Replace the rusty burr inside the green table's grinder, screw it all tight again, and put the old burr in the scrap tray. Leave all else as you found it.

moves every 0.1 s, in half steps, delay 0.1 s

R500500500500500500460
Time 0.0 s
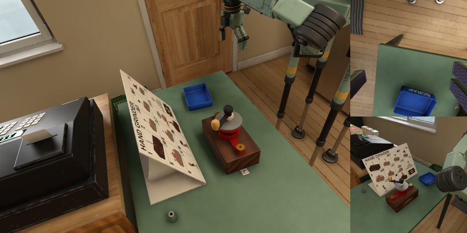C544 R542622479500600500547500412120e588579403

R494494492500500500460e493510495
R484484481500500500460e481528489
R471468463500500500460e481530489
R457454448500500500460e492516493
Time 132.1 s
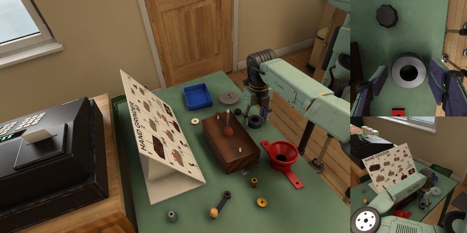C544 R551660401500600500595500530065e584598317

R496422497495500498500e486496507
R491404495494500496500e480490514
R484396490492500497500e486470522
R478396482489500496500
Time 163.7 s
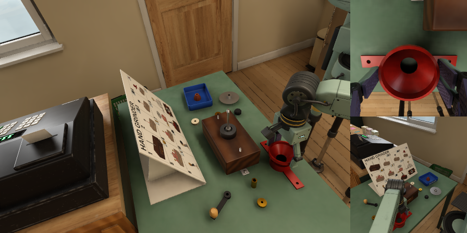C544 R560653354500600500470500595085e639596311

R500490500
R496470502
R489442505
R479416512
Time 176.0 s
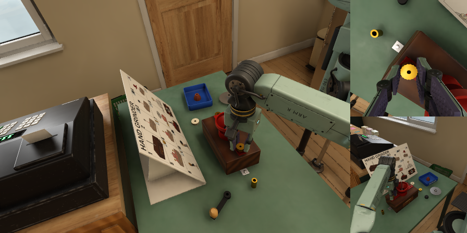C544 R528641357500600500424500565025e601602309

R500504500500626500500e503496501
R500504500500622500500e500500500
R500504500500624500500e499504498
R500502500500624500500e500500500
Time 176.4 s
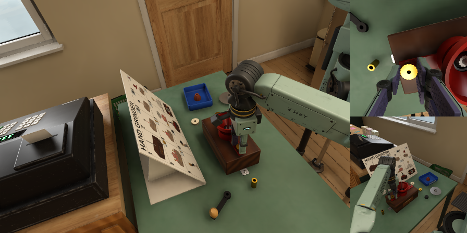C544 R528641357500600500503500600025e602601309

R500502500500624500500e497506499
R500502500500622500500e501498502
R500502500500624500500e500500500
R500504500500624500500e500500500
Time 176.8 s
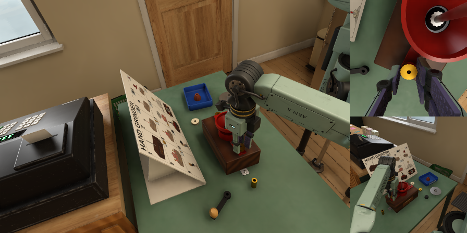C544 R528641357500600500580500560025e602602309

R501502502500624500500e496508497
R501502502498626501500e497506499
R501502502498624501500e500500500
R500502500500622500500e499506498
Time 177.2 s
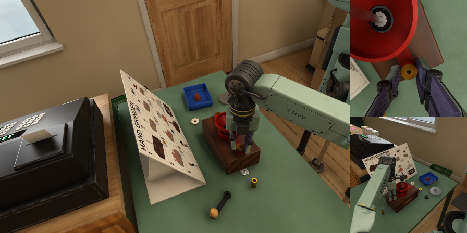C544 R528641357500600500597500475025e601602309

R500502500500626500500e503496501
R500502500500624500500e500502500
R501502502500622500500e503496501
R501502502500624500500
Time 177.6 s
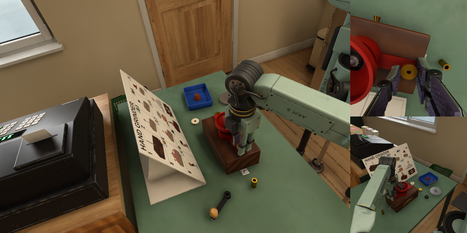C544 R528641357500600500541500409025e601602309

R501502502500614500500
R500502500500572500500e488526495
R500502500500530500500
hold
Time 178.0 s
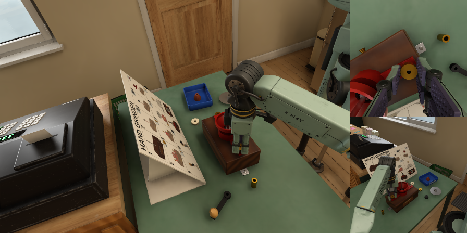C544 R528641357500600500477500403025e599607308

hold
R500504500500500500515
R500504500500500500509
hold
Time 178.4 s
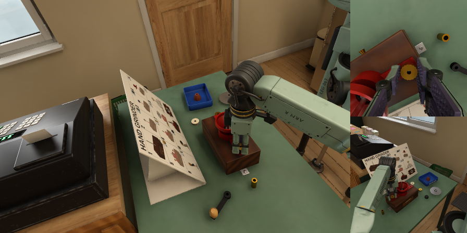C544 R528642357500600500476500403029e599607308

R500498500
R500498500500494500500
R500498500500464500500
R501498497500430500500
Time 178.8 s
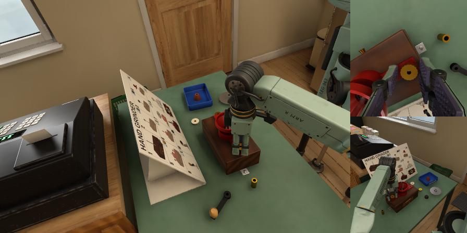C544 R528642357500600500480500402034e599607308

R501498497500402500500
R500498500500386500500e522450514
R500500500500378500500
R500500500500374500500e517462512
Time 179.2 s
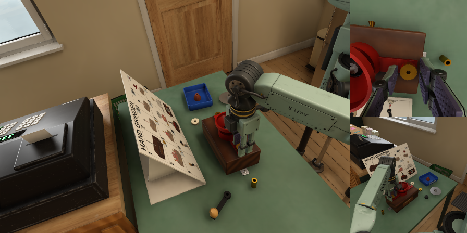C544 R528641357500600500549500413034e603599310

R500500500501374502500e510478506
R499500498501376502500e504496500
R500500500500376500500e499504498
R500500500502378499500e500500500
